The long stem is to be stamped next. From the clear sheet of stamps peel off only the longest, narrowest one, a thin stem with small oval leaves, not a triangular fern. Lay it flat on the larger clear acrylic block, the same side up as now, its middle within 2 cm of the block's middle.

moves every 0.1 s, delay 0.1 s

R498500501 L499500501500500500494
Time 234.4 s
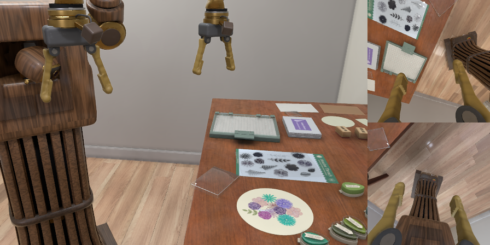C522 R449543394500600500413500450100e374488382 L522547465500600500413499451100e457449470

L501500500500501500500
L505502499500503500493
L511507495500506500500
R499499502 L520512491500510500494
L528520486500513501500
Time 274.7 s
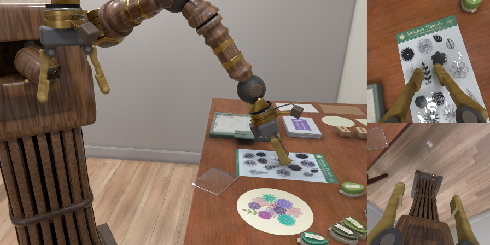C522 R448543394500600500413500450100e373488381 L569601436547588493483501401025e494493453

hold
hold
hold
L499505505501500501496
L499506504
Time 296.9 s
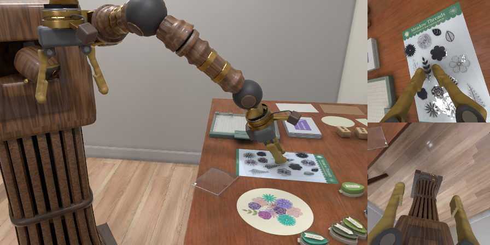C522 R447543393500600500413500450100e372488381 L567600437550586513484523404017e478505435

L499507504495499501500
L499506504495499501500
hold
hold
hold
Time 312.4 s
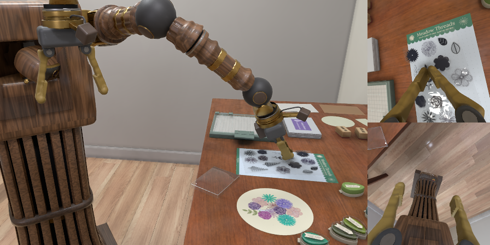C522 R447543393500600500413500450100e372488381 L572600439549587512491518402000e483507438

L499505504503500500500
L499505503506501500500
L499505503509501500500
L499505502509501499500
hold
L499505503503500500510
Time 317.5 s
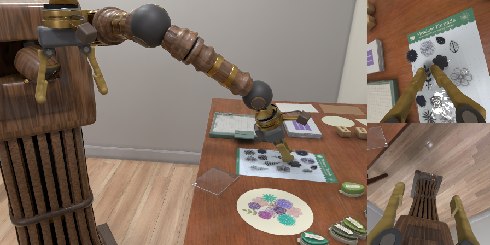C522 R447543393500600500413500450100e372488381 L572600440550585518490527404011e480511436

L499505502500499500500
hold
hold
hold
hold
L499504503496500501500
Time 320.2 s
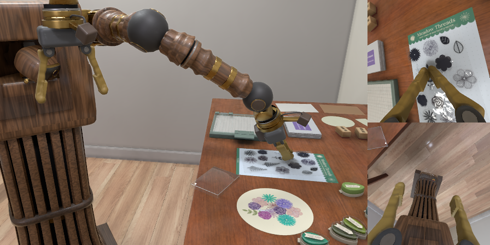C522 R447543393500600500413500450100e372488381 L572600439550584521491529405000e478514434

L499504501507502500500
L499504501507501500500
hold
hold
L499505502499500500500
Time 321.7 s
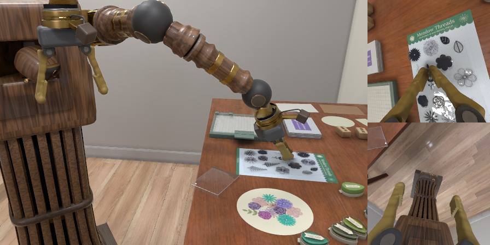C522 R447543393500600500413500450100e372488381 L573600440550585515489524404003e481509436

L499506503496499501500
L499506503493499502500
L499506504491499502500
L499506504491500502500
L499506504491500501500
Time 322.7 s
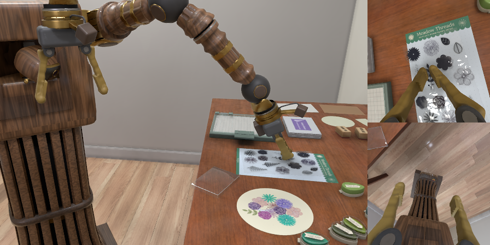C522 R447543393500600500413500450100e372488381 L573600440548588500489507401005e490498447

L499508507488500502500
L499508506488500502500
hold
hold
L498507505499499501500
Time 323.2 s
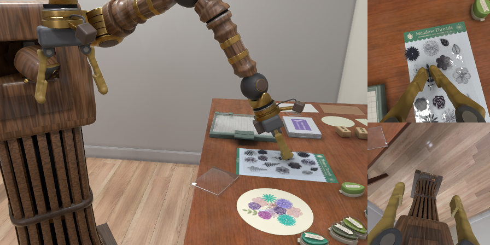C522 R447543393500600500413500450100e372488381 L573600440546587486488490401006e503491465

hold
hold
L498507506498499501500
L498507505496500501500
L498507505496500501500
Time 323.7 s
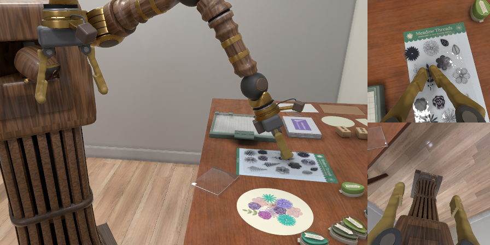C522 R447543393500600500413500450100e372488381 L573600440546587484489488401006e504490468

L498507505497500501495
L498507505498500501500
hold
hold
L499507506500499501500
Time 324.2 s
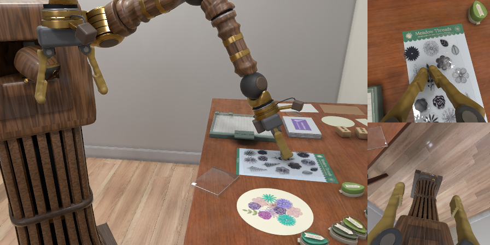C522 R447543393500600500413500450100e372488381 L573601440545587479488483402003e507490475

hold
hold
hold
L498505505
L499502505
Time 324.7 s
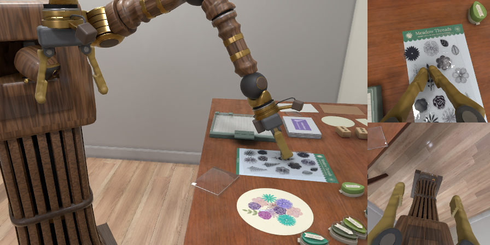C522 R447543393500600500413500450100e372488381 L573601440545587479489482402002e508490476

L499501505
L499499505
L499497506
L499495506
L498493505
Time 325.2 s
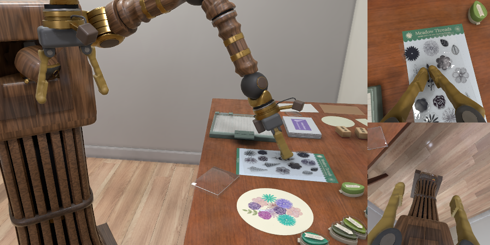C522 R448543393500600500413500450100e372488381 L573600440545587479489482402002e507490475

L498493504
hold
L499497505
L499498505
hold
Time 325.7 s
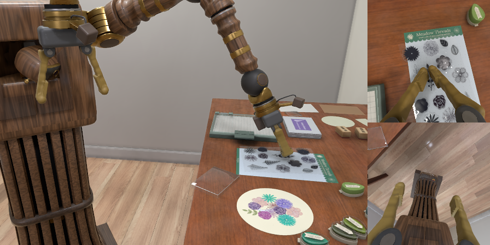C522 R448543393500600500413500450100e372488381 L573599441545587480489483402002e506488474

hold
hold
hold
hold
L499499503
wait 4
L499497504
L499494504
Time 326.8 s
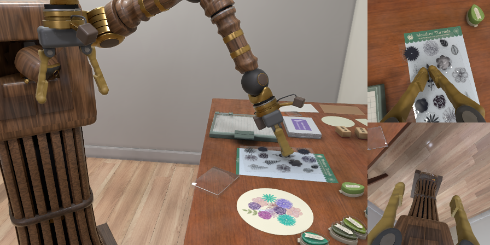C522 R448543393500600500413500450100e372488381 L573598440545587480489483402002e506488474

L499491504
L498490504
hold
hold
L499498504
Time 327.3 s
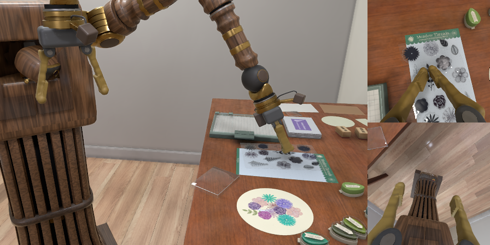C522 R448543393500600500413500450100e372488381 L573596440545587479489483402002e504486473

hold
hold
hold
L492504500
L485509497
L485513497
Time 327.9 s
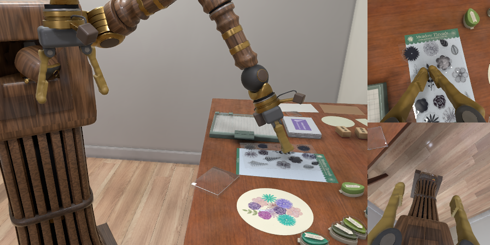C522 R448543393500600500413500450100e372488381 L572596440545587480489483402002e504486473

L491514501
L496512503
L498510504
L498507504
hold
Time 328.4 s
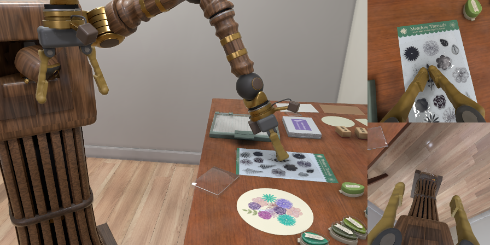C522 R447543393500600500413500450100e372488381 L569601438545587479489482402002e506489475

R500500501 L498506505
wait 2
L498506505497500501500
L498505505494500501500
L498505504494500501500
hold
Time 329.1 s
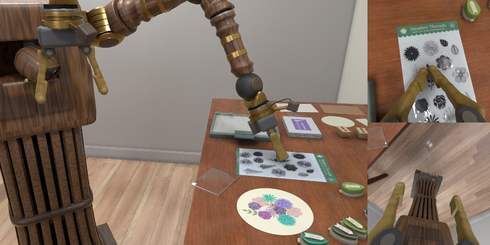C522 R447543393500600500413500450100e372488381 L569601438545586476489479403002e509489479

hold
hold
hold
L498505503496500501500e505515498
L499504503494500501500e509518509
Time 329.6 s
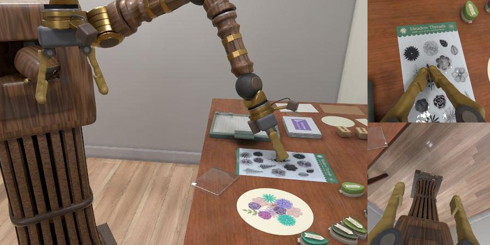C522 R447543393500600500413500450100e372488381 L569601438545586474489476403002e510490483

L499504503494500501500
hold
hold
hold
hold
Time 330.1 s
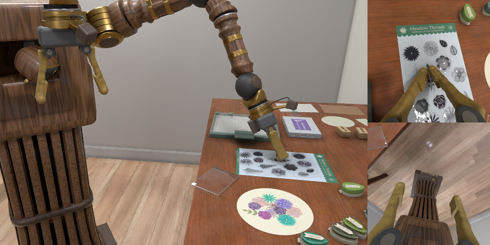C522 R447543393500600500413500450100e372488381 L569600438544585470489472405002e512492491

L499505502496500501500
L499504502493500501500
hold
hold
hold
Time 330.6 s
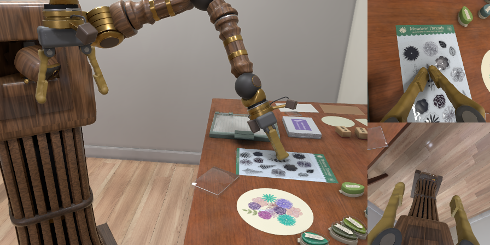C522 R447543393500600500413500450100e372488381 L569600438544583465489466406002e514494497

hold
hold
hold
L499504502497500501500
L499504502494500501500
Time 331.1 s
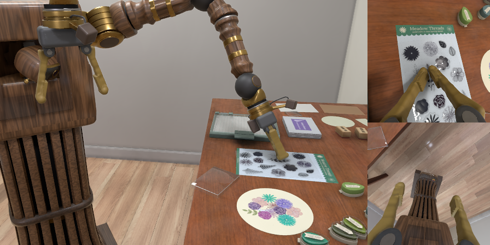C522 R447543393500600500413500450100e372488381 L569600438543583465489466407002e514495498

hold
hold
hold
hold
hold
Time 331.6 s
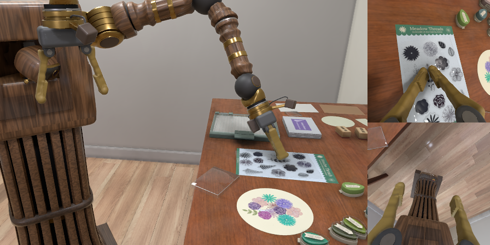C522 R447543393500600500413500450100e372488381 L569600438543581460489461409002e515497503

L499504502497500501500
L500504502494500501500
hold
hold
hold
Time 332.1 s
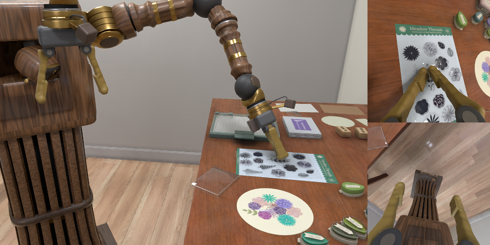C522 R447543393500600500413500450100e372488381 L569600438542579456489456411002e516500508

hold
hold
L500503502494500501500
L500502503489500501500
L500502503489499501500
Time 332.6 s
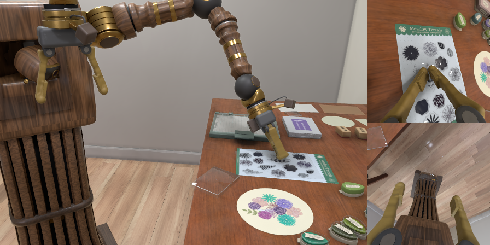C522 R447543393500600500413500450100e372488381 L569600438542578454489454412002e516501509

hold
hold
hold
hold
hold
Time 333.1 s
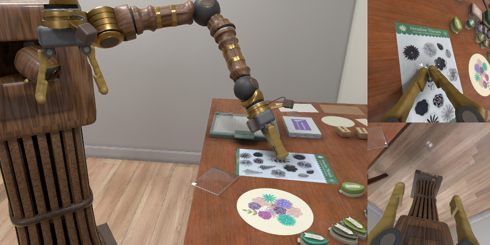C522 R447543393500600500413500450100e372488381 L569600438542574448490446416002e516507518

L500502504495500501500
L500501504490500501500
L500501505490500501500
hold
L501501505498500501500
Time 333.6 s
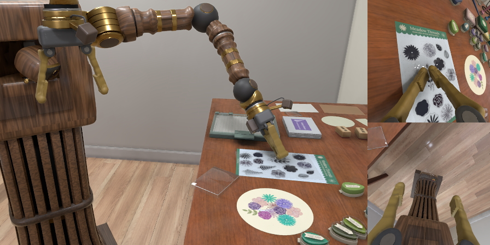C522 R447543393500600500413500450100e372488381 L569600438541569441490439422002e516513524

hold
hold
hold
L500497505
L500493506
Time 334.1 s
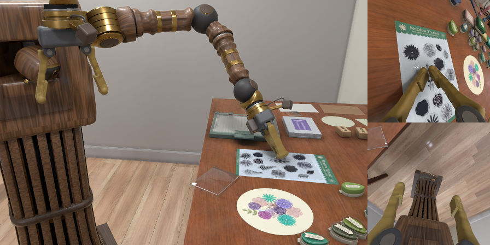C522 R447543393500600500413500450100e372488381 L569600438541569440491438422002e515514525

L500488506
L500484506
L500485504
L500489504
hold
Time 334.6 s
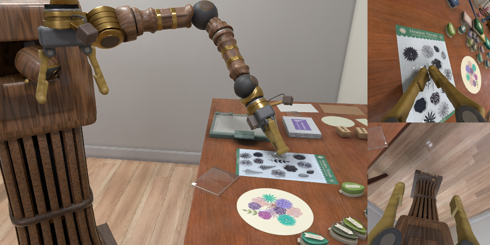C522 R448543393500600500413500450100e372488381 L569597438541569440491438422002e515510525

hold
hold
L498493504
L495489502
L487483497
L479480492
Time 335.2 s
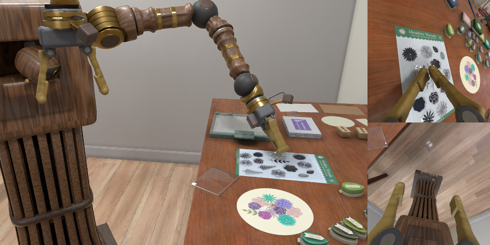C522 R448543393500600500413500450100e372488381 L569595438541569440491438422002e515509525

L469478485
L460480480
L453483474e505498479
L450487471e506497474
L448491469e508498462
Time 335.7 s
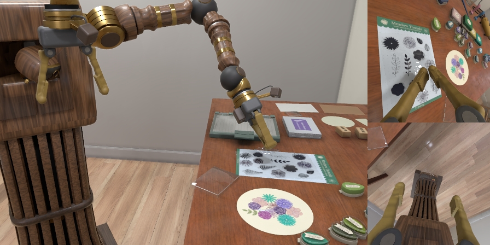C522 R448543393500600500413500450100e372488381 L556588430541569441491438422002e514507526

L447494468
L447498468
L449501470
L454504474
L461505479
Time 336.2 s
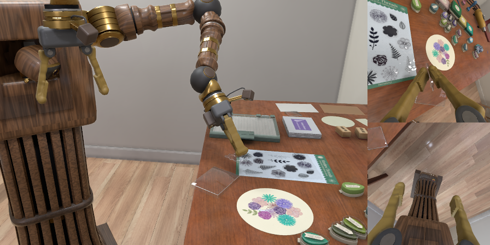C522 R448543393500600500413500450100e372488381 L534587416541569441491438422002e517506514

L472505485
L481504491
L490503496
hold
hold
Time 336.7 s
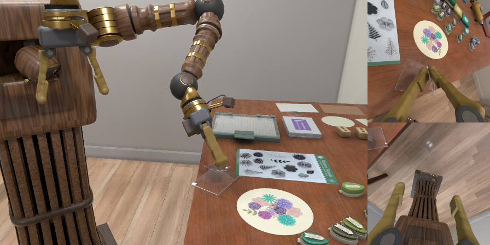C522 R448543393500600500413500450100e372488381 L523589409541569440491438422002e517505503

hold
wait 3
L500499503
hold
L500499503
hold
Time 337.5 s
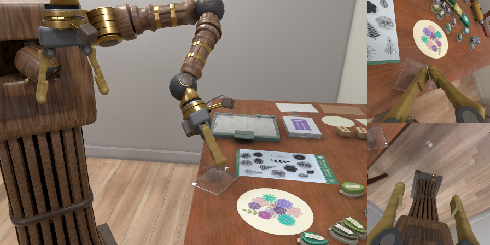C522 R448543393500600500413500450100e372488381 L523589409541569440491438422002e517505503

hold
L499505503
L498510504
L498514504501500500500
L499515504502500500500
L500512503504500499500
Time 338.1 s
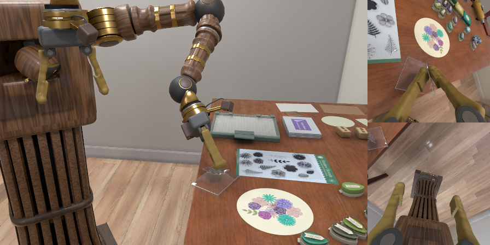C522 R448543393500600500413500450100e372488381 L522592410541569441491438422002e517507502

L500510503506500499500
L499507503511500499500
L499505503516500498500e492482459
L500503503519500498500e487477450
L500502504522500498500
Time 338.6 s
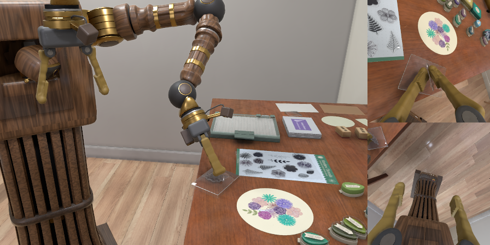C522 R448543393500600500413500450100e372488381 L522596410541575448490447416002e516504495

L500502504523500497500
L500501504522499497500
L500500504516499498500
L499500503
hold
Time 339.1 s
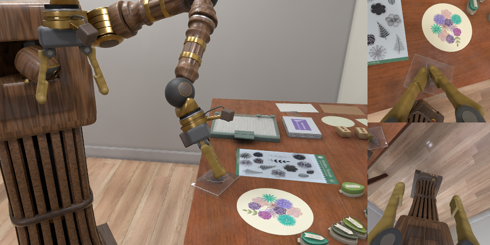C522 R448543393500600500413500450100e372488381 L523597411544585472489475404002e510493478

hold
hold
hold
hold
hold
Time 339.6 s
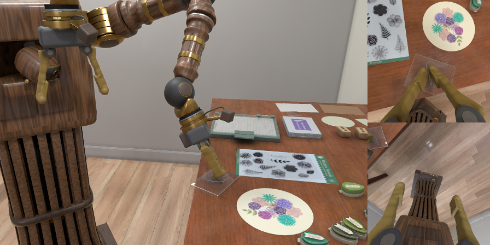C522 R448543393500600500413500450100e372488381 L523597411545586475489477403002e509492477

L499500502
hold
hold
L499500502
L499501502
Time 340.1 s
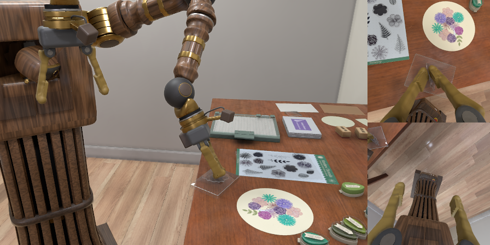C522 R448543393500600500413500450100e372488381 L522597411545586475489477403002e509493477

L499502503
L499502503
L499502503
L499503503
hold
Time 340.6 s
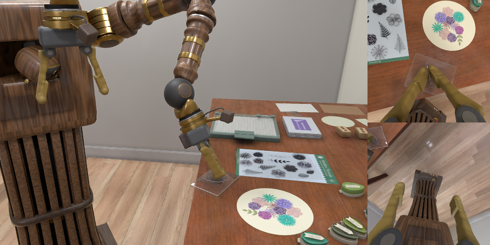C522 R448543393500600500413500450100e372488381 L522598411545586475489477403002e509493477

R498500501 L499499501500500500500
hold
hold
hold
hold
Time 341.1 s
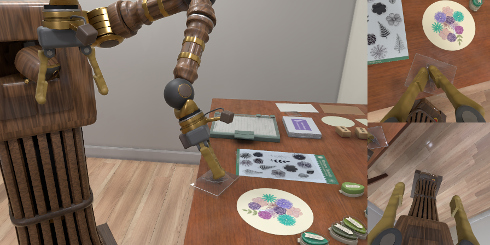C522 R447543393500600500413500450100e372488381 L522598411544586475489477403002e509493477

hold
L500499503505500499510
L500498504510500499506
L500498504513500498500
L499499505513500498504
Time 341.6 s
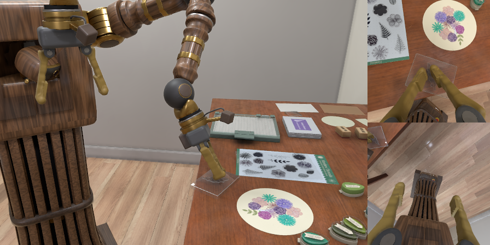C522 R447543393500600500413500450100e372488381 L523598411545587478489481402015e508492474

L499498504511500499500
L498497504509500499510
L499497503506500499500
L499496503505500499500
L499493502
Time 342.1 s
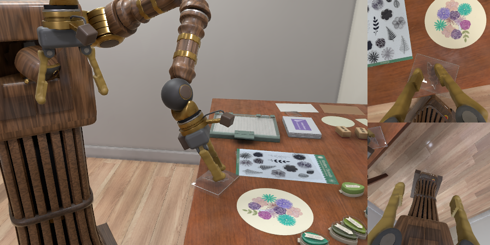C522 R447543393500600500413500450100e372488381 L522597412546588491489496401026e503489468

L499489502503500500506
L498482502
L496476504501500500504
L493470505
R499499502 L492469505
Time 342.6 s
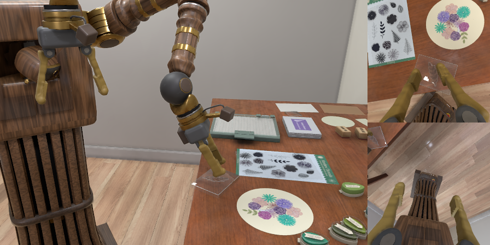C522 R447543393500600500413500450100e372488381 L522592412547588495488500401036e502486469

L493476505
hold
hold
hold
hold
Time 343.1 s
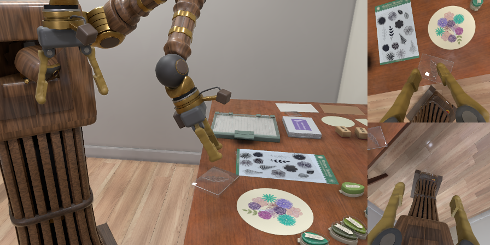C522 R447543393500600500413500450100e372488381 L520584413547588494488500401036e501481472

L499495502500500500518
L499490502500500500536
L499481505
L498473510500500499540
L496466519500500499522
L495463527500500500511
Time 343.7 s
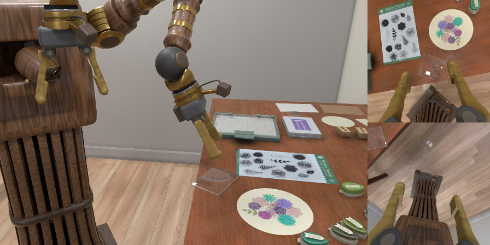C522 R447543393500600500413500450100e372488381 L520579414547588494488500401089e501478475

L494467532
L494473532
L495482526
L496488519
hold
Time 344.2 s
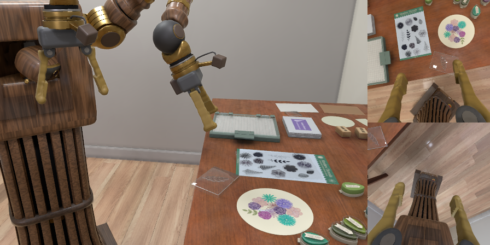C522 R447543393500600500413500450100e372488381 L518567425546588494488499401100e500470491

hold
L500498504
hold
hold
L499499502
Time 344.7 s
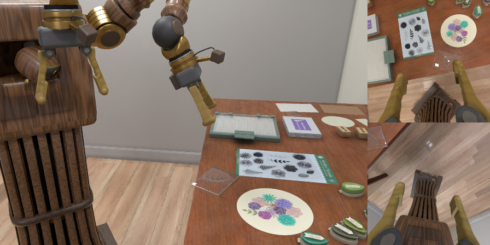C522 R447543393500600500413500450100e372488381 L517565427546588494488500401100e500470493

hold
hold
L499499501
hold
hold
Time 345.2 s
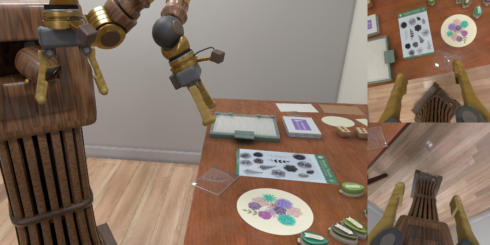C522 R447543393500600500413500450100e372488381 L517565427546588494488500401100e500469493

hold
hold
hold
hold
hold
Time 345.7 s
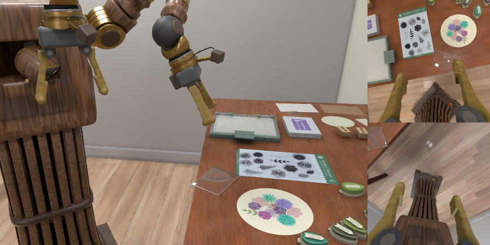C522 R447543393500600500413500450100e372488381 L517565427546588494488500401100e500469493

done
